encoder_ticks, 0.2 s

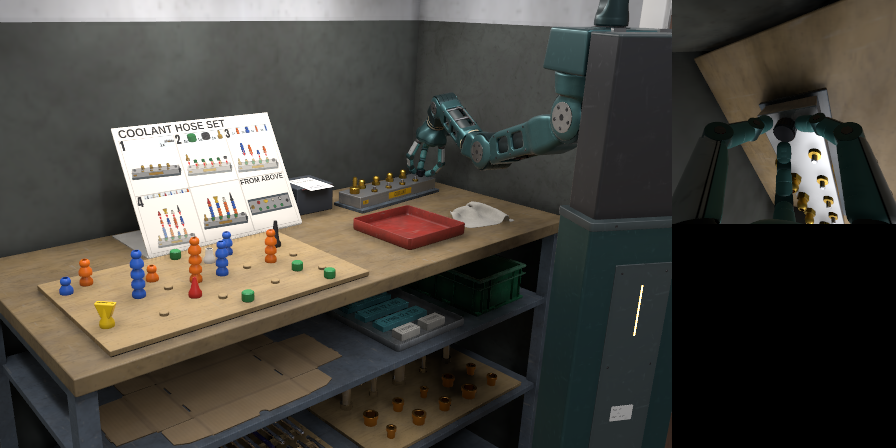R joints -8 61 53 -11 -63 -151, 765 96 65, 24 15 -96, -94 28 -19, 32, tips 0 -24 152, 21 12 151, -21 12 152. Torso joints 558. Base. Camera -1182 781 548, 93 -20 -31, -21 -98 2
1955,2742,2653,1919,1330,327,32,0,-24,152,21,12,151,-21,12,152,558,0,0,2048

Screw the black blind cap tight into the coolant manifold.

1988,2750,2632,2078,1356,150,33,0,-24,152,21,12,152,-21,13,152,558,0,0,2048
